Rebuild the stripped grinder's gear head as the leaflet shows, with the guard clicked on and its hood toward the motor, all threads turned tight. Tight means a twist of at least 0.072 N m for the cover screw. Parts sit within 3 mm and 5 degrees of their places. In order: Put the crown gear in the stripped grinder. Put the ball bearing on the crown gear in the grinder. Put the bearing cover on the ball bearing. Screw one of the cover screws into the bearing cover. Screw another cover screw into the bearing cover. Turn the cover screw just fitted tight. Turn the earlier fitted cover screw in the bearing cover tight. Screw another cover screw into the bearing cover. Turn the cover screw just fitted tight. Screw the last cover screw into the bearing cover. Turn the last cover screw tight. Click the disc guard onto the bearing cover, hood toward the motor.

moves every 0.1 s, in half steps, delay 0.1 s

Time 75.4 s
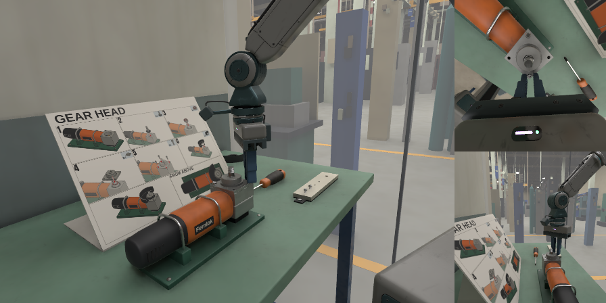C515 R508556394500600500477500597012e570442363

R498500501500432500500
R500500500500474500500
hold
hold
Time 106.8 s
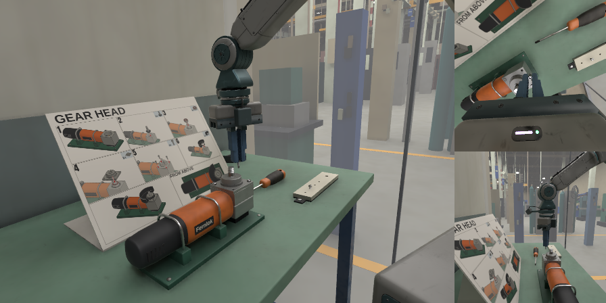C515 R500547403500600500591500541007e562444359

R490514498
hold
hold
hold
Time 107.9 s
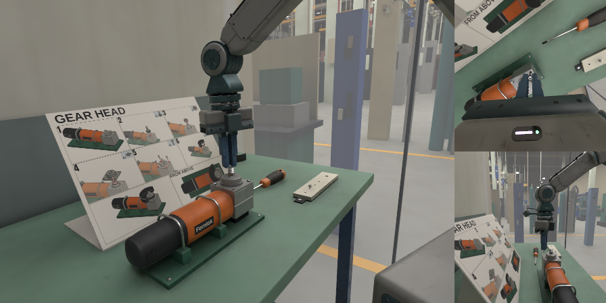C515 R497549402501600500591499541007e559446360

R502510499
R502510499
R500512500
R500512500
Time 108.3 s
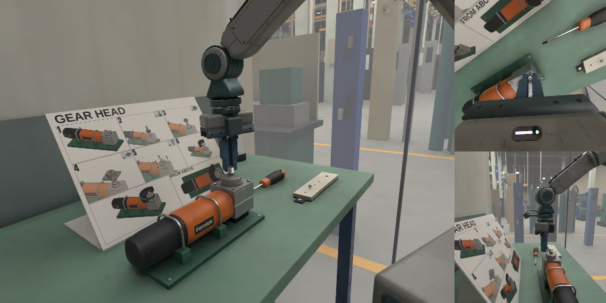C515 R497552402500600500591499541007e559446360

R500512500
R500512500
R501512502
R500512500
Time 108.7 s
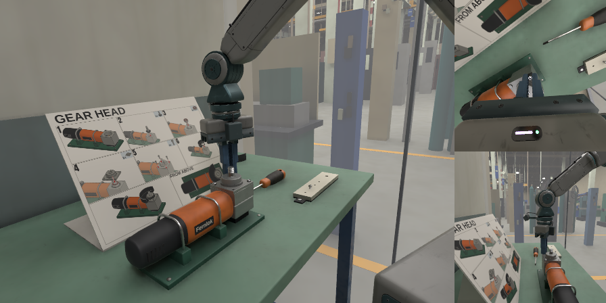C515 R497554402501600500591499541007e558447361

R500508500
R500500500
hold
hold
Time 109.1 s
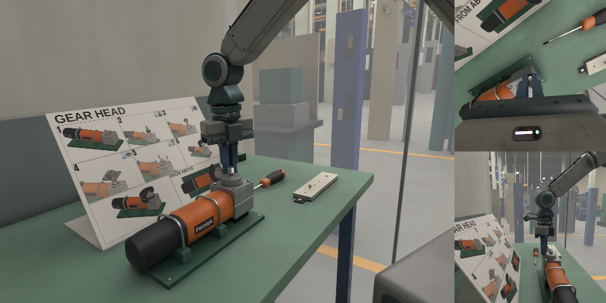C515 R497555402501600500591499541007e557447361

hold
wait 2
R500500500499512503500
R500502500499528503500
R500502500500544500500
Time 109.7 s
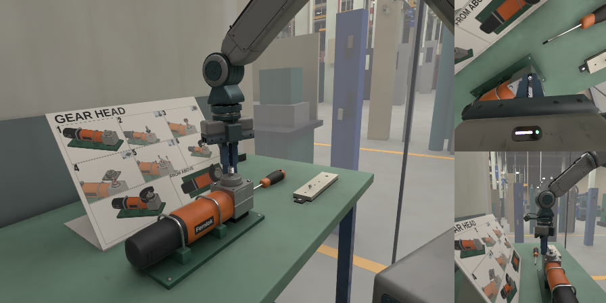C515 R497555402500600500593500536007e557447361

R500502500500552500510
R500502500500536500505
R500502500500516500500
hold
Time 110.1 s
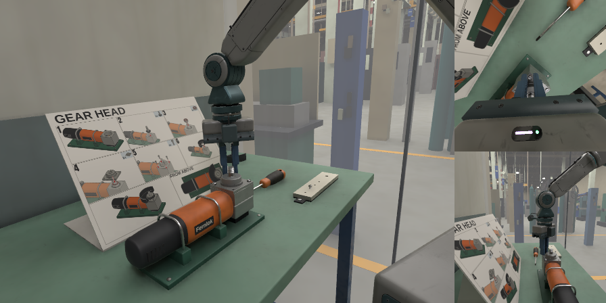C515 R497555402500600500600500509012e556447359

R503500501
R515500500
R522500501
R520500511
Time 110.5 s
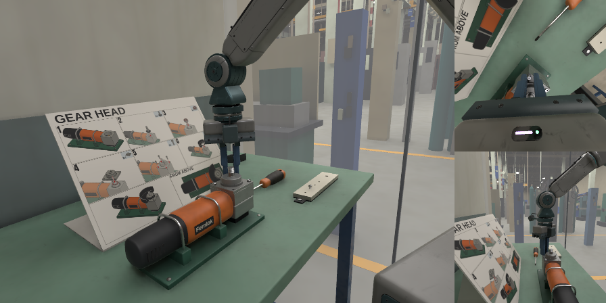C515 R497555402499600500600501508014e557447359

R515500519
R495498518
R474496505
R474498485
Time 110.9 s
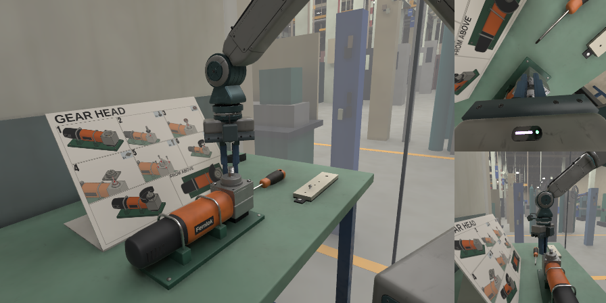C515 R496555404499600500600501508012e556447360

R489498474
R514500478
R534502493
R533504516
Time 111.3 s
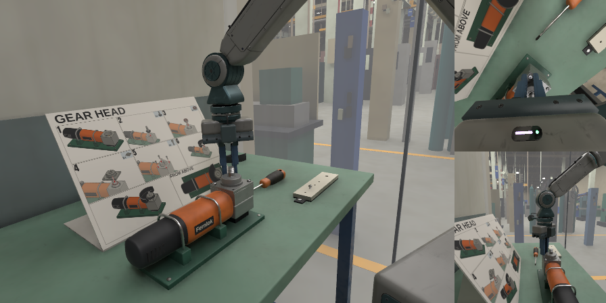C515 R497555401500600500600500508013e556447359

R519502527
R492500521
R468498508
R467498486
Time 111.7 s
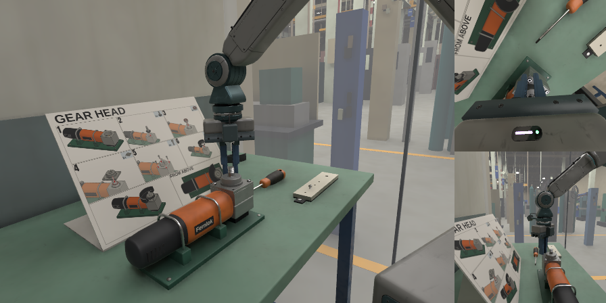C515 R496555404499600500600501508012e556447360

R484498474
R512500477
R534502493
R533502516
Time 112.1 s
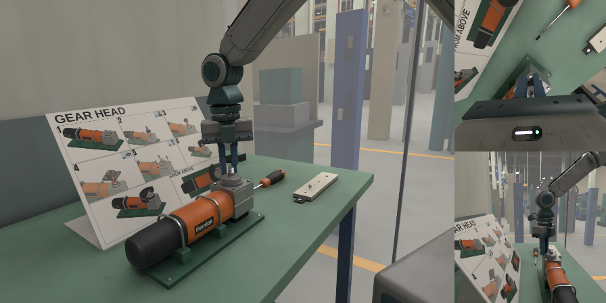C515 R497555401500600500600500508013e556448359

R519500527
R493498523
R468498508
R467498486
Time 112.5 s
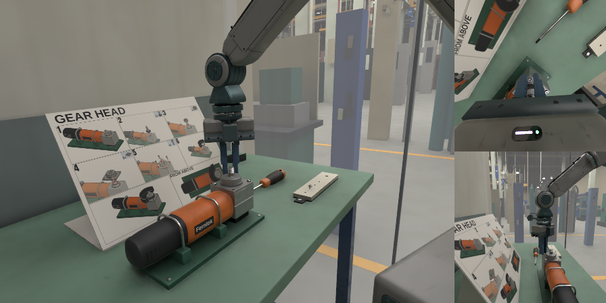C515 R496555404499600500600501508012e556447360

R485498472
R512500477
R534502493
R535502515
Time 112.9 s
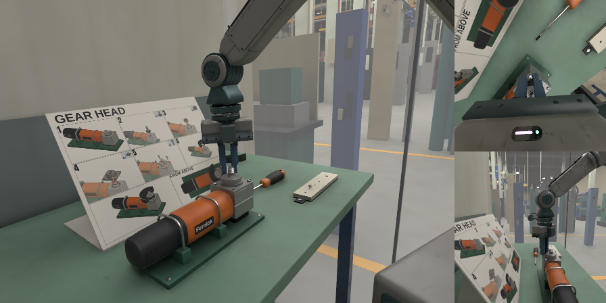C515 R497555401500600500600500508013e556447359

R519502527
R490500522
R468498508
R469498485
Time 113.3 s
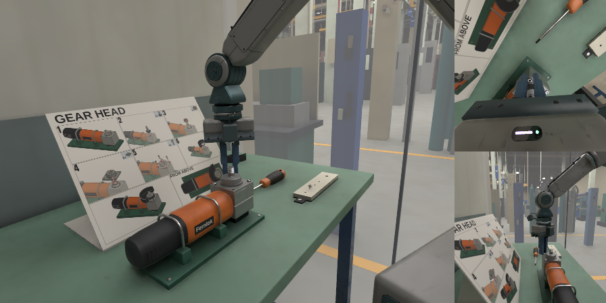C515 R496555404499600500600501508012e556447360

R486498473
R512500477
R534502493
R533502516
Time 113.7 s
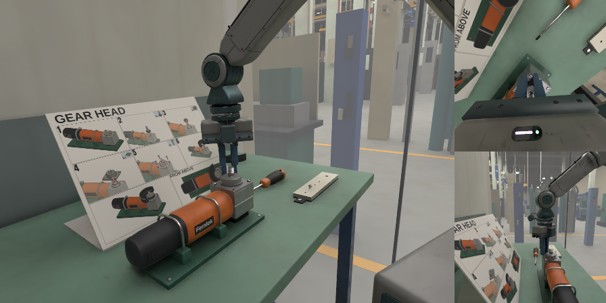C515 R497555401500600500600500508013e556447359

R519502527
R492500521
R468498508
R467498486
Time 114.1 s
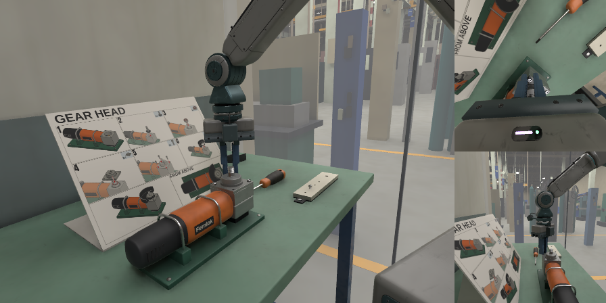C515 R496555404499600500600501508012e556447360

R481500473
R496504476
R508506488
R506508495499498503500
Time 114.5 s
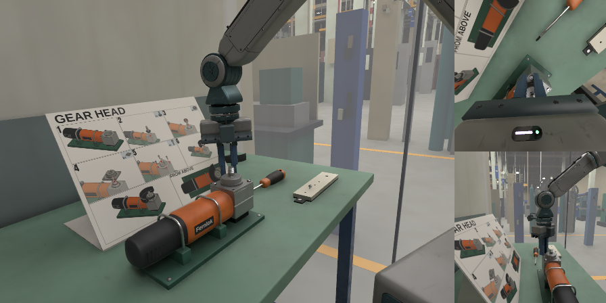C515 R496555402500600501600500507013e555448359

R505508498498498501504
hold
R503500503
R503500501500502500500
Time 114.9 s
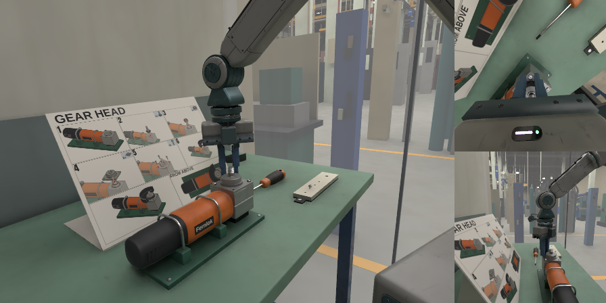C515 R496556401500600500600500509016e556447359

hold
R501500502
hold
hold
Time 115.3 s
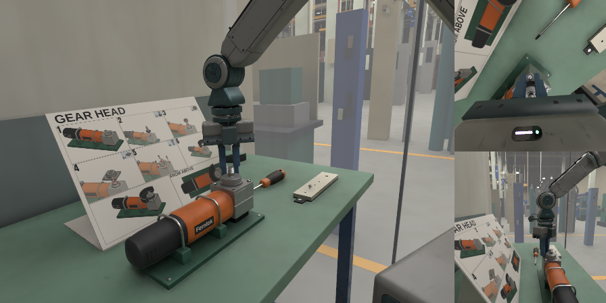C515 R497556401500600500600500508016e556447359

R516502502500500500496
R528502505
R525502517
R519502527
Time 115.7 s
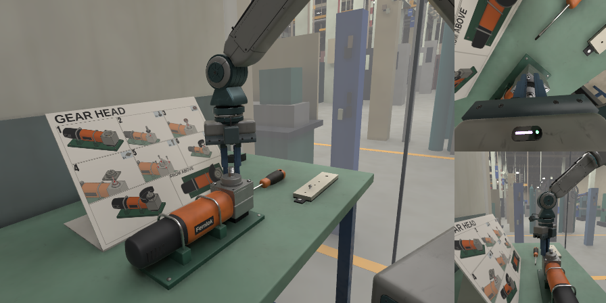C515 R497556401498600500600502509015e557447359

R493500523
R468498508500502496507
R468498483
R484500470
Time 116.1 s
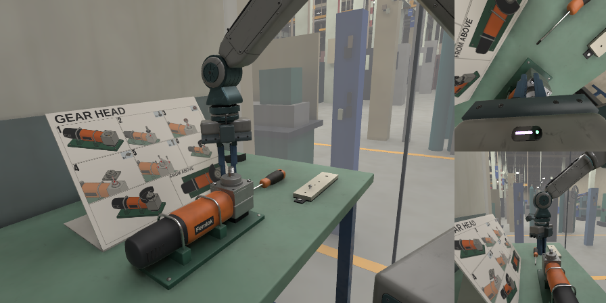C515 R496556404501600499600499507015e555449361

R511502475
R533502492500498504500
R535502515
R519502527
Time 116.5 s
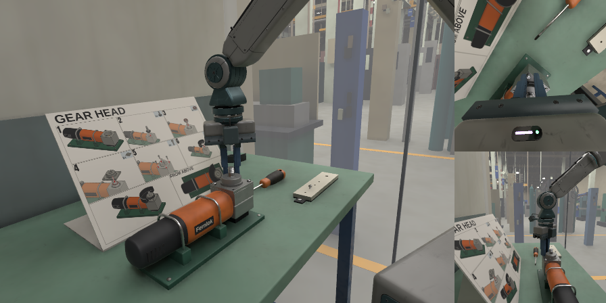C515 R497556401499600501600501509015e557447359

R490500522499502498500
R467498510
R468498488
R484498474
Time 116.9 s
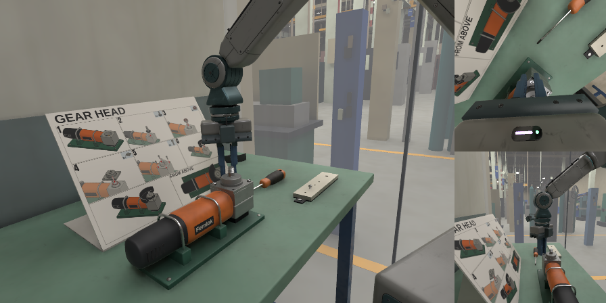C515 R496556404500600499600500508015e555449360

R512500477
R533502492
R533502514
R519502527
